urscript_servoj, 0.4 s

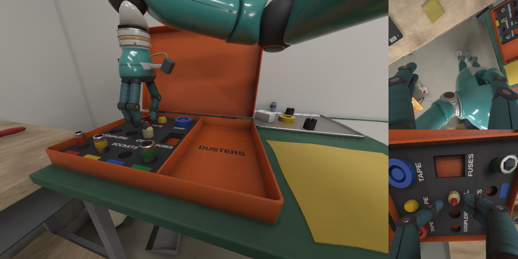R joints 79 55 -57 97 86 -98 -63, 481 -186 971, 0 -1 -100, -51 86 -1, 36, tips 0 -27 145, 12 26 147, -12 26 147. L joints -5 147 56 84 -32 113 -47, 290 234 1353, 0 0 -100, 0 -100 0, 126, tips 0 75 145, 12 -74 147, -12 -74 147. Torso joints 481. Base. Head -43 23. Camera 176 -63 1072, 67 -63 -39, -68 -73 0
servoj([1.3756, 0.9568, -0.9890, 1.6998, 1.4966, -1.7146, -1.0979]) # right
rq_move(182) # right
set_thumb([0.000, -0.027, 0.145]) # right
set_index([0.012, 0.026, 0.147]) # right
set_middle([-0.012, 0.026, 0.147]) # right
servoj([-0.0914, 2.5590, 0.9838, 1.4733, -0.5610, 1.9715, -0.8282]) # left
rq_move(0) # left
set_thumb([0.000, 0.075, 0.145]) # left
set_index([0.012, -0.074, 0.147]) # left
set_middle([-0.012, -0.074, 0.147]) # left
set_torso([0.481])
set_base([0.000, 0.000, 0.0000])
set_head([-0.7495, 0.4000])

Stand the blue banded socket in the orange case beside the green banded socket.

servoj([1.3844, 1.0971, -0.9058, 1.8422, 1.6034, -1.7846, -1.0061]) # right
rq_move(181) # right
set_middle([-0.012, 0.025, 0.146]) # right
servoj([-0.0912, 2.5601, 0.9841, 1.4735, -0.5602, 1.9712, -0.8271]) # left
set_base([0.000, 0.000, 0.0002])
